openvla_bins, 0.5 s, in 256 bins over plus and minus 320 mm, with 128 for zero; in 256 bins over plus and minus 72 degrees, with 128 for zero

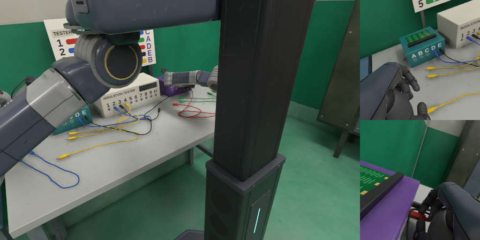R 46 -200 1341, 10 45 89, 74 -63 24, 0, tips 14 36 106, 18 57 108, 7 44 66, -10 40 59, -21 40 53. L -454 25 745, 37 67 64, 54 40 -73, 12, tips 17 -28 106, 17 -66 108, 6 -43 74, -10 -40 66, -21 -39 60. Base. Camera 532, -3 -87 -50

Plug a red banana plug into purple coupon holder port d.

127 127 129 128 128 128 0 128 128 128 128 128 128 128 128 127 128 128 128 128 128 128 128 128 128 128 128 128 30 128 128 128 128 128 128 128 128 128 128 128 128 128 128 128 128 128 128
